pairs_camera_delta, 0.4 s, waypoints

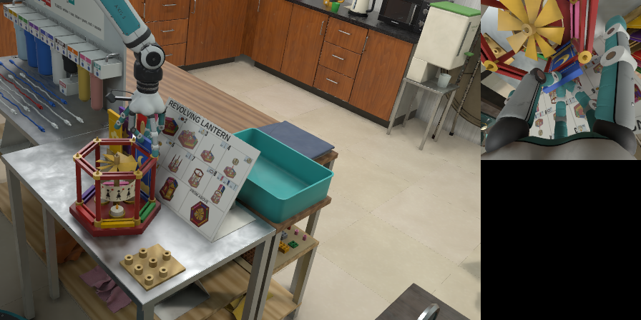R -278 -66 1389, -15 86 50, 70 -26 66, 8, tips 0 -12 146, 95 -31 143, 7 10 146, -7 10 146, -89 -29 145. Base. Camera 1715, 14 -85 -50

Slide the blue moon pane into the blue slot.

position x=-1 y=+9 z=+5 rotation rx=-0.1 ry=-0.2 rz=+0.7 grip=+1 thumb thumb_x=+0 thumb_y=+25 thumb_z=-18 index index_x=-1 index_y=+0 index_z=+0 middle middle_x=-6 middle_y=-22 middle_z=-14 ring ring_x=+6 ring_y=-21 ring_z=-14 little little_x=+0 little_y=+0 little_z=+0 | base forward=+0 left=+0 turn_left=+0.0
